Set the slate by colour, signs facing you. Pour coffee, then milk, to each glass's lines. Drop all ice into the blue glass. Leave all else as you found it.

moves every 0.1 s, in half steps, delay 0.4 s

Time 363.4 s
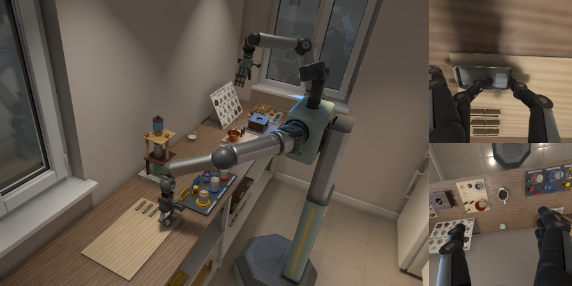C531 R560663707501600500449500414126t500425645i523574647m500574647r477574647e635599691 L463793533500600500451500413026t500522645i523399631m500479647r477397629e526681517

Lt500496500m500505500
Lt500498500m500501500
Lt500498499i500498498m500505498r500501501
Lt500495498i500501501m500510496r500505505
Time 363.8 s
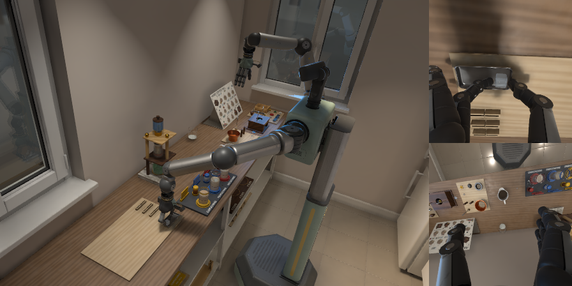C531 R560663707501600500449500414126t500425645i523574647m500574647r477574647e635599691 L463793533500600500451500413024t500522645i523400631m500481647r477397629e526681517

Lt500492497i500505504m500513495r500506505
Li500507505r500506505
L503492501i500507505r500506505
L504486500i500507505r500506505
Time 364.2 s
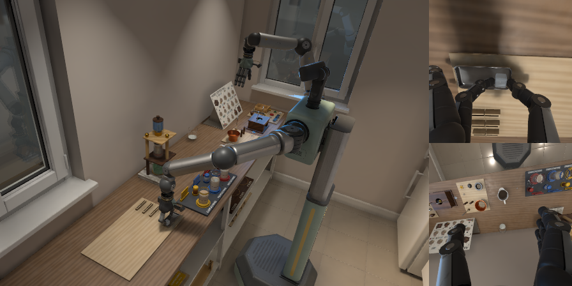C531 R560663707501600500449500414126t500425645i523574647m500574647r477574647e635599691 L463793533500600500451500413019t500520645i523400631m500483647r477397629e526681517

L504478500i500507504r500507505
L504472498i500507504
L502470499i500506503
L503472501i500506503r500504502
